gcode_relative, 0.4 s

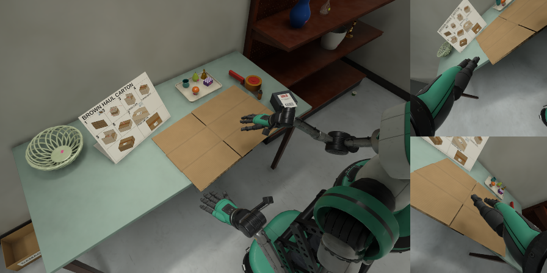R 496 -4 196, 0 0 -100, 100 0 0, 37, tips 70 92 81, 26 138 103, 4 150 105, -17 140 102, -37 117 92. L 310 379 205, 0 0 -100, -100 0 0, 30, tips 57 -103 74, 27 -144 96, 5 -154 102, -17 -145 97, -40 -123 85. Base. Camera 135 642 1104, 45 -40 -80, -66 -75 1

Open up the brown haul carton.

T1 G91 G1 X-4.2 Y-0.3 Z-4.9 A0.0 B0.0 C0.0 S28.2
T1 M100 (thumb) -4.1 2.7 -1.5
T1 M100 (middle) 0.6 1.4 -1.4
T1 M100 (ring) 0.1 2.4 -2.5
T1 M100 (little) 0.0 0.8 -1.2
T2 G91 G1 X9.7 Y-8.6 Z-5.0 A0.0 B0.0 C-1.5 S28.6
T2 M100 (thumb) -1.9 -0.9 0.8
